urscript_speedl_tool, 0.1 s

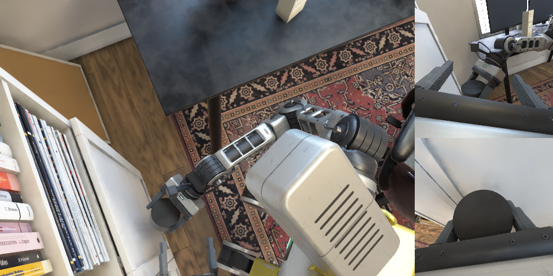R -116 1190 22, -63 54 -55, -66 0 75, 78. L -41 1065 -45, -10 7 99, 91 41 7, 110. Camera 1958, 1 98 20, 100 -1 0

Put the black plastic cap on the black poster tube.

speedl(in_tool([-0.013, 0.003, 0.005, 0.00, 0.00, 0.00]), a=5) # right
rq_move(98) # right
speedl(in_tool([0.000, 0.000, 0.000, 0.00, 0.00, 0.00]), a=5) # left
rq_move(0) # left
